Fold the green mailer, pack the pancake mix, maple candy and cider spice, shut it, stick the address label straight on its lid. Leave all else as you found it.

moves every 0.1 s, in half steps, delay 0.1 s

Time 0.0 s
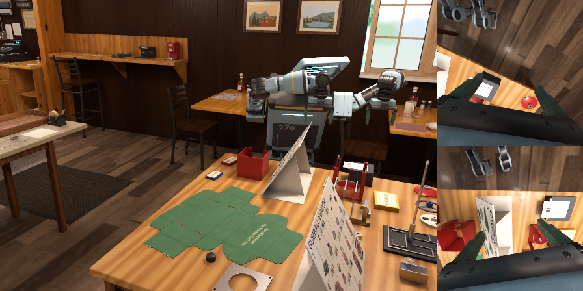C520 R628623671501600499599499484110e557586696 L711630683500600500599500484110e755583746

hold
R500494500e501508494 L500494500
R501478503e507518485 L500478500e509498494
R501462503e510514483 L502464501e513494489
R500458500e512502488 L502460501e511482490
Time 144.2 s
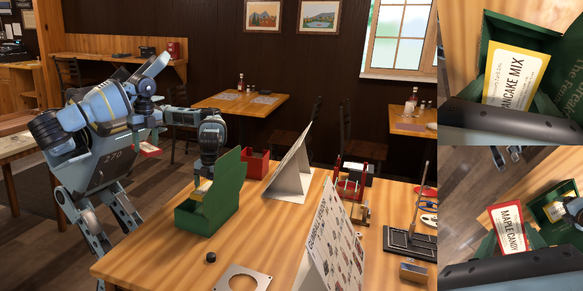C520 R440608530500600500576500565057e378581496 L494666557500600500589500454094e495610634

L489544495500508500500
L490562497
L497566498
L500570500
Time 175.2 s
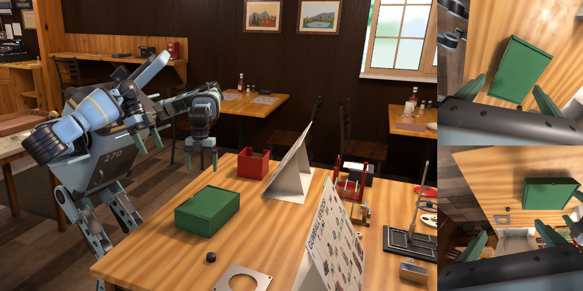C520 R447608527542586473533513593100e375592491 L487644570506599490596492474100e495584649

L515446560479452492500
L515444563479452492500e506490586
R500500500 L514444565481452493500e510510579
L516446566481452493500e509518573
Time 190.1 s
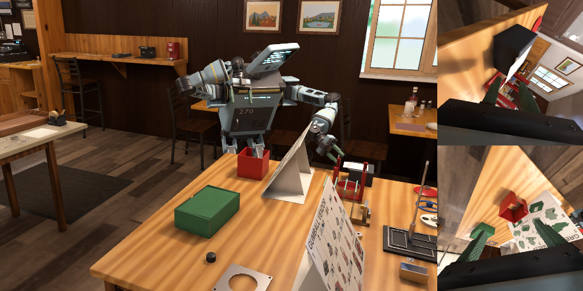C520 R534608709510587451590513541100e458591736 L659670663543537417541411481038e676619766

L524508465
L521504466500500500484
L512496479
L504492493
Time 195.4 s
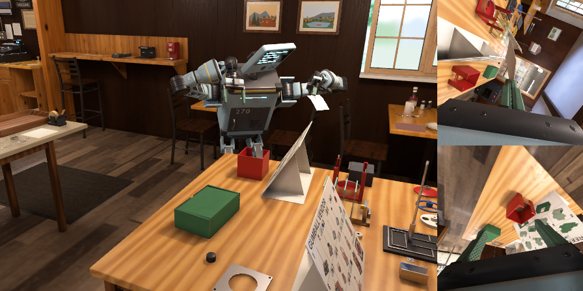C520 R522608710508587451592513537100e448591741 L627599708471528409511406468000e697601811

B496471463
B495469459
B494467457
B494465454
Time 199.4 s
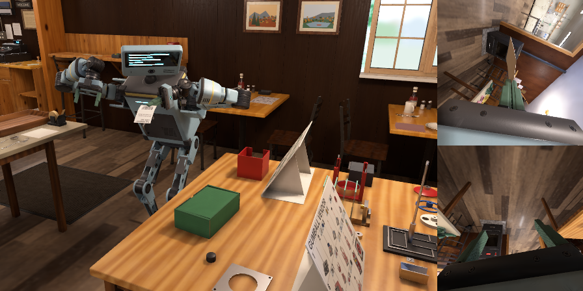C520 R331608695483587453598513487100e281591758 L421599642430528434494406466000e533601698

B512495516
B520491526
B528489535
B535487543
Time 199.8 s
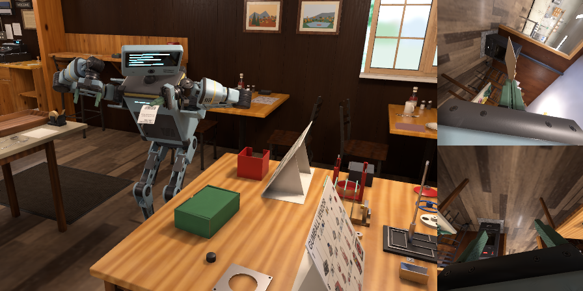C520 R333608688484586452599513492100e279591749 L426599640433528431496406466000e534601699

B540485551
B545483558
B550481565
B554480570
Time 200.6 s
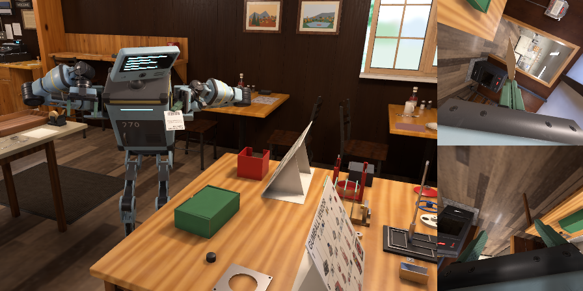C520 R351608627503587450595513528100e280591664 L456599615463528412508406467000e535601711

B563478581
B563479580
B561479579
B559479576
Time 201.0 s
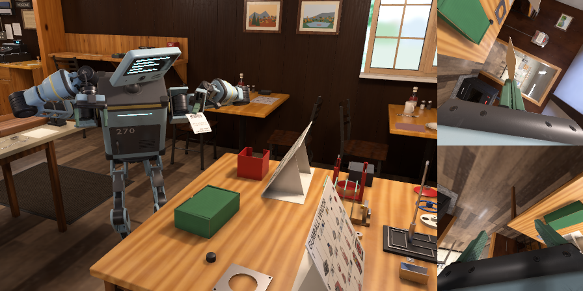C520 R376608592515587452585513551100e298591611 L480599606485528405516406470000e533601718

B556480571
B552482566
B547483560
B541484554
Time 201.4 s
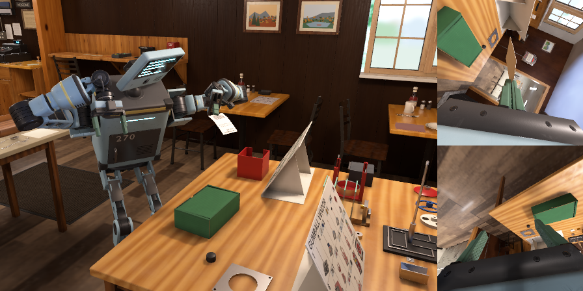C520 R404608567525587457572513568100e324591568 L502599603506528404522406474000e531601725

B535486546
B529489538
B523491530
B516494521
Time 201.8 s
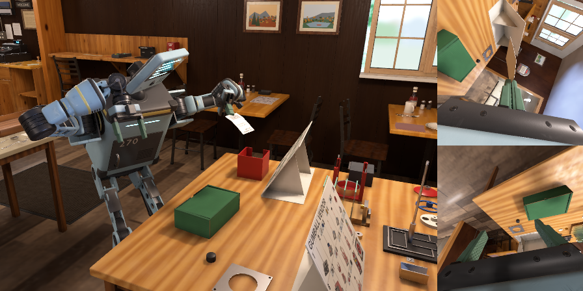C520 R426608554531587461562513578100e346591544 L518599604520528406526406477000e528601728

B508496511
hold
hold
hold
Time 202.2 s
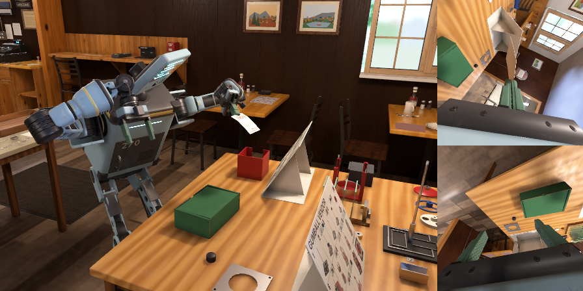C520 R432608551533587462559513580100e353591538 L522599605524528407527406479000e527601729

hold
hold
hold
hold
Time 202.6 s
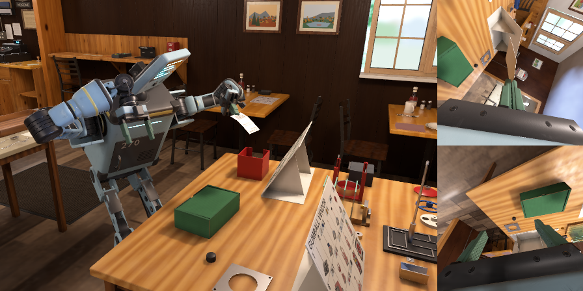C520 R432608551533587462559513580100e352591538 L522599605524528407527406479000e527601729

hold
R530520485495476509460e506496501 L480530471502498501500
R558538470489452514460e513504498 L457558443501494503500
R571548461487442518460 L448570428501494503500
R571548461487442518460 L447568430501494503500
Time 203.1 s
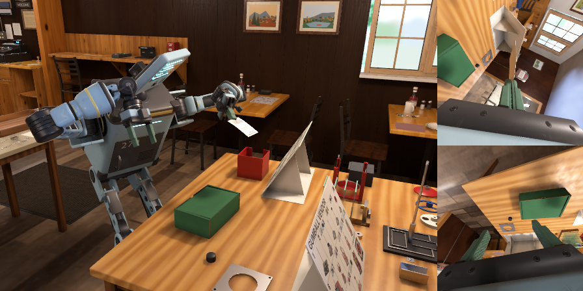C520 R436610550533587464548518586089e354591538 L519603602525529407528406478000e529600722

R570546463487442518460 L447570433501494503500
R568544464487442518460 L448568436501494503500
R568548464487442518462 L449568434502494504500e502520389
R570548463487442518500 L447570433503494502500e494520386
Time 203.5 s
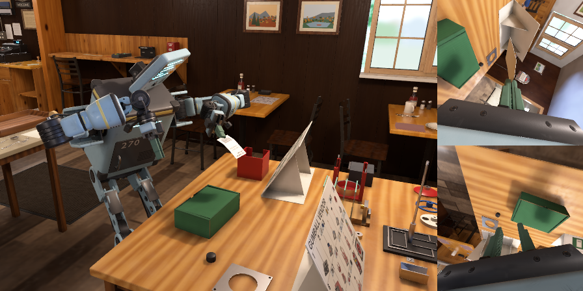C520 R453622540535589471499531595024e363597537 L506620585529530409531407479000e533602699

R568548464487442518500 L447570433503494502500e484526387
R568546464486442515500 L448568436501494503500e477534392
R568546464486442515500 L448568436501494503500
R567550463487442518500 L446572434502496504500
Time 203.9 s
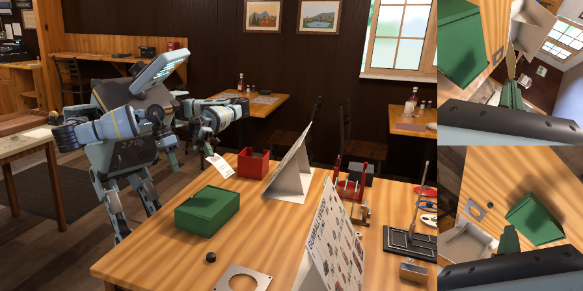C520 R466630533534591477460536584000e375601538 L496633572531532411533408478000e530608675

R570544463487442518500 L447568433502496504500
R563542466486446515500 L452564440502494501500e456540419
R539528479490466508500 L471540463502496501500e471522452
R512510491495488504500 L488514488e490506485
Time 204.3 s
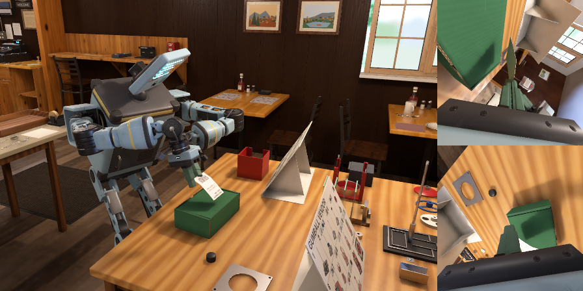C520 R482641524530594483422535552000e390605543 L483650557535534413536409479000e521618655

hold
R501500503
hold
hold
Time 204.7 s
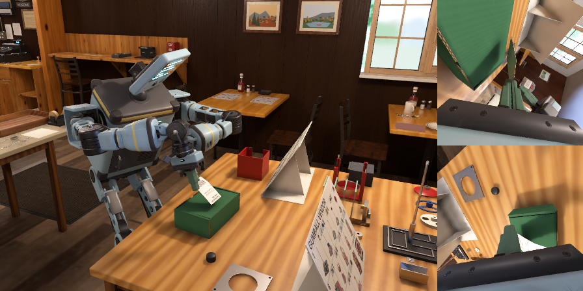C520 R483643523529594483419534547000e393605544 L481652555535535413537410479000e519619653

L503498499
R500500500
hold
hold
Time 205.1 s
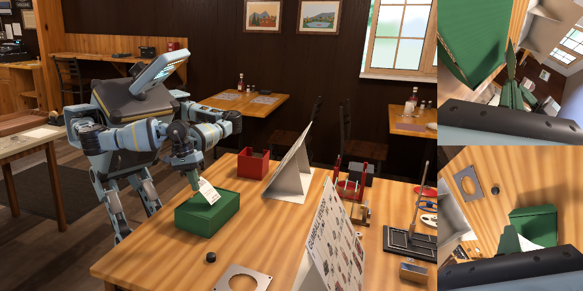C520 R483643523529594482419534547000e393605544 L482652555535535413537410478000e519619653

R516512517 L511520497
R532524536 L522540495500502500500
R540532546500498500500 L513542498
R541528544 L497532505
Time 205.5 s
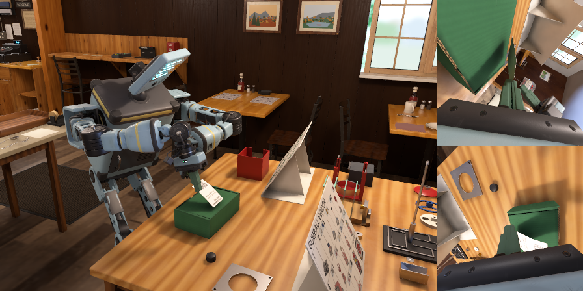C520 R487645527529594483419534547000e395607545 L484656554535535413537410478000e520621654

R537528543 L486528508
R537528543 L486530508e494516494
R540530543 L490532505e492516493
R536532541 L492532505e493518496
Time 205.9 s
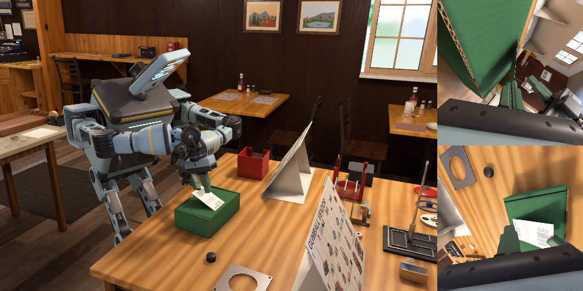C520 R494651535529594483418534547000e403610550 L483662556534535413537410478000e519626654

R527540533 L495532504e496520500
R519548523 L496530502e493518496
R510554511 L497520501
R504552505
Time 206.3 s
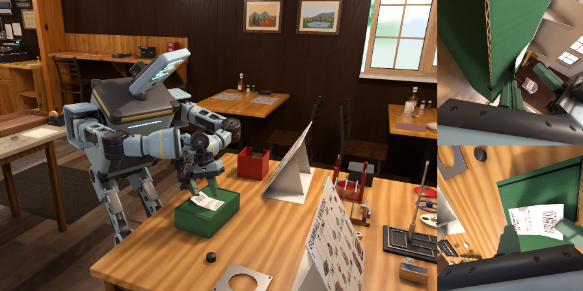C520 R502660543529594483418534547000e409614554 L481670557534535413537410478000e518630653

R500536500
R500520500 L498500499500500500500
R500512500
R500512500e500500500
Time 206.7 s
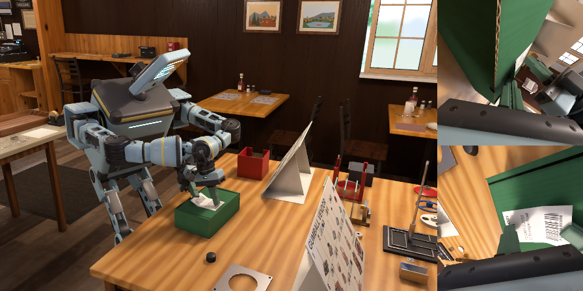C520 R502669544529594483418534547000e409618554 L481670557534535413537409478000e518630653

R500512500e500498500
R500514500
R498516499
hold
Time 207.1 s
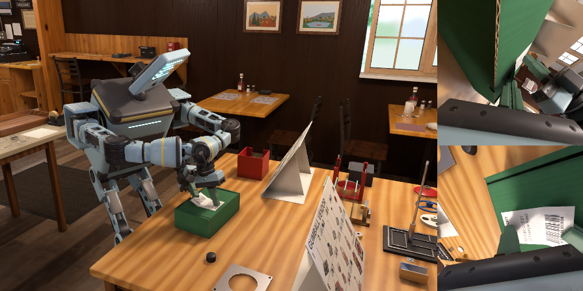C520 R502670544530594483419535547000e409618554 L481670557535535413536409478000e518630653

hold
R500512500 L500494500500500500514
R500510500 L500488500
L497488501
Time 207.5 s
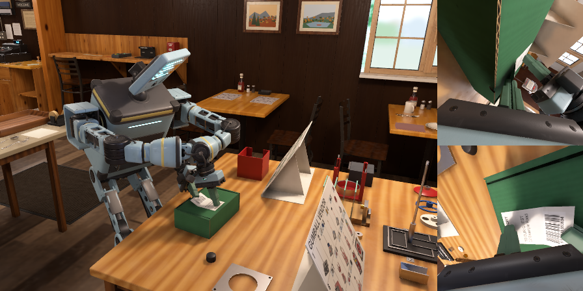C520 R502670544530594482419535546000e409618554 L481670557535535413536409478001e518630653

L495496504
L496500514
L492500525
L485500536
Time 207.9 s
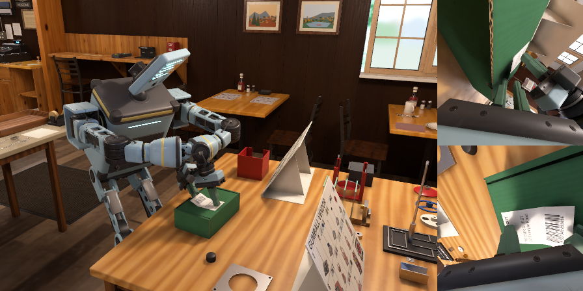C520 R502670544530594483419535546000e409618554 L480669558535535413536409478014e518629654

L482502541
L478506543e501506505
L474510538503496499500
L474524512507488500500
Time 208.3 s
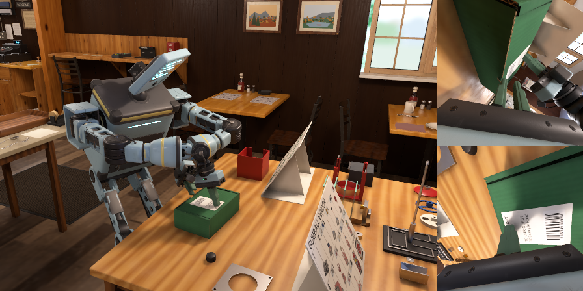C520 R502670544530594483419535546000e409618554 L476669567535535413536409478014e520631656

L476542485511482502500
L477550469511480502500
R497510501 L481546470512482500500
R487512506502500504500 L494532480507488500500e469510470
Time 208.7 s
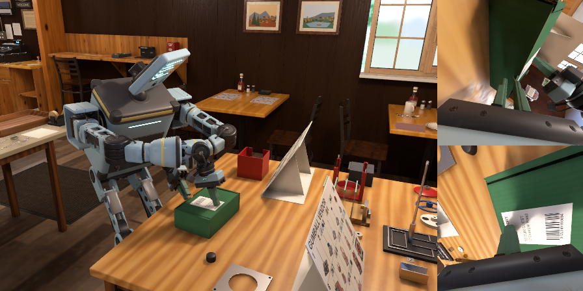C520 R502670544530594483419535546000e409618554 L471676566544540420539411477014e512637648

R473512514505500508500 L507516488e492498490
R465512519507500511500 L509506494e504502505
R464514520506500513500 Le504502505
R465514519506500513500
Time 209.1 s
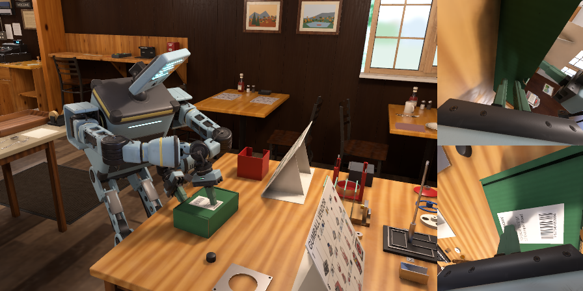C520 R498670546527595485418531547000e407618553 L470680563548542423540411476014e508639644

R464514520507500511500
R462514519509500512500
R462514519508500514500
R462514519506500513500 L507502497
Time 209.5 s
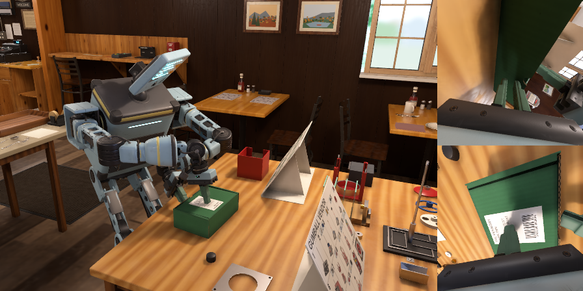C520 R492670550521597488416524548000e404618550 L470680563548542423540411476014e508639644

R462512519506500513500
R462512519506500513500 L507502497
R465512519507500511500
R476512513
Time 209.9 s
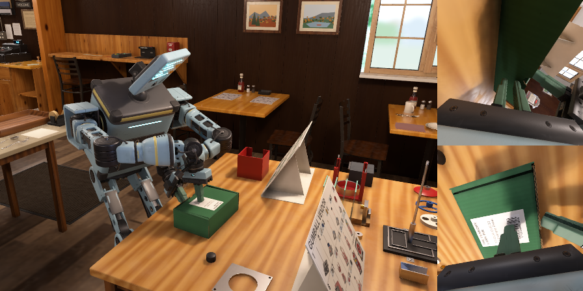C520 R486670553514599491415517549000e401618549 L470681563548542423540411476014e508639644

R489510507503500507500
hold
hold
R497478501
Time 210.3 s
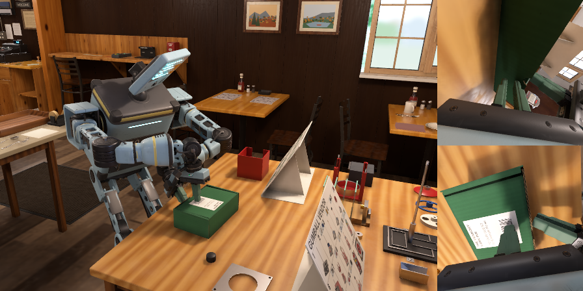C520 R483671555511599493414513550000e401618548 L470681563548542423540412476014e508639644

R493450496502504501540e493470496
R480436476506518494540e474466482
R459442456510534492540e443478467 L500496500
R443452440513544489540e423488460 L490470505
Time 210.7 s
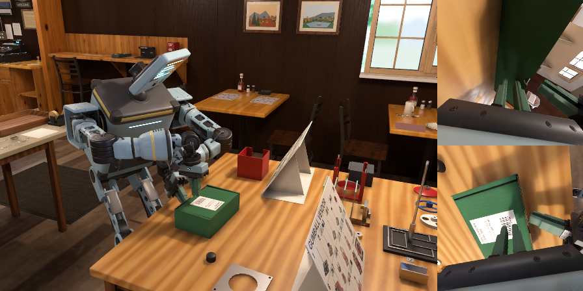C520 R481662553512599494417513554018e398614546 L471681562548542423540412476014e508639644

R436458433516550486540e410494459 L483440513502500501540
R432460431516552486534e407496464 L495422520502502504540
R432462431516552486500e412498472 L517420529502502508538
R435460430516552486500e415496479 L544436543505502515500
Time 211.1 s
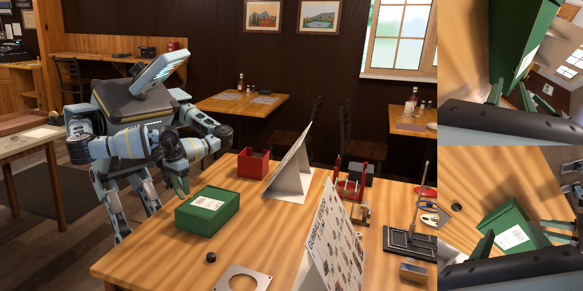C520 R469653541520598498439514578068e380612538 L469672564548543423541412475029e510634644

R435462430516552486500e416494484 L563458555507504519500
R434462432516552486500 L573472561508504521500
R437464434514550488500 L575472562508504521500
R459478459509530494500 L572474563508504521500
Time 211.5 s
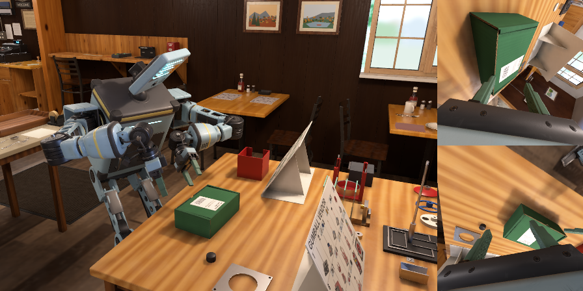C520 R454645526531595500476508597080e361611535 L479660574540552425550418471060e523626661

R488492486502510497500 L572474563508504521500e541466621
L574474564508504521500
R502502501 L569474560508504521500
L541482537
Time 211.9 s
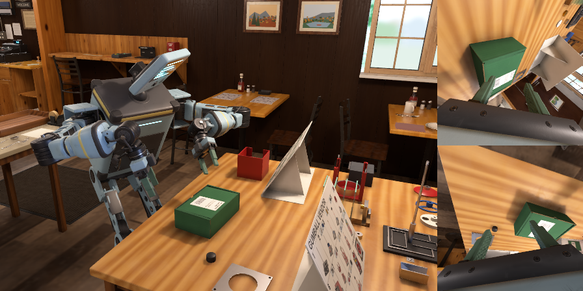C520 R447641519536593499495503600080e356611534 L497653590528563428563431464060e533620687

L513494513
L501502498502500501500
hold
L500500500500500500500
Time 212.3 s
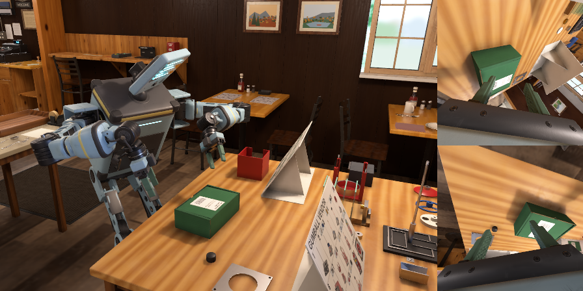C520 R447641519536593499495503600080e356611534 L502651594523566429566436462060e534618697

hold
hold
hold
L500502500
hold
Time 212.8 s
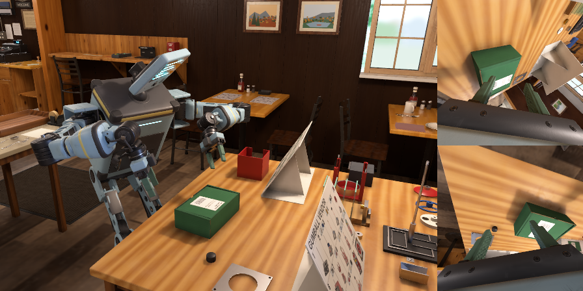C520 R447641519535594499495504600080e356611534 L502651594523566429566436462060e534618697

hold
hold
hold
hold
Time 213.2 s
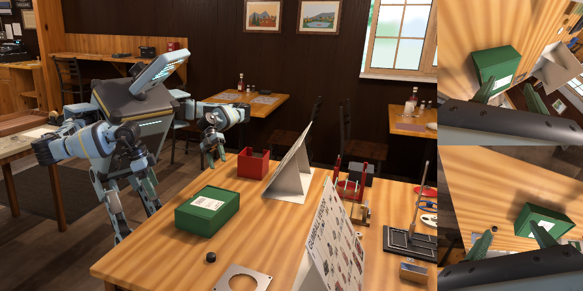C520 R447641519535594499495504600080e356611534 L502651594523566429566436462060e534618697

hold
hold
hold
hold
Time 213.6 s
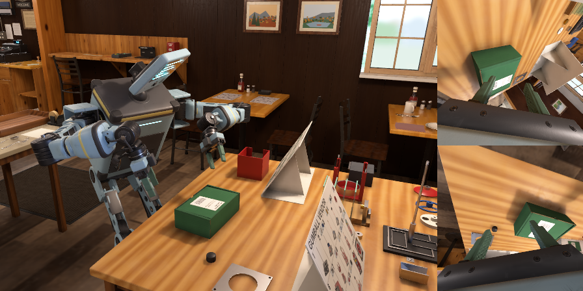C520 R447641519535594499495504600080e356611534 L502651594523566429566436462060e534618697

done
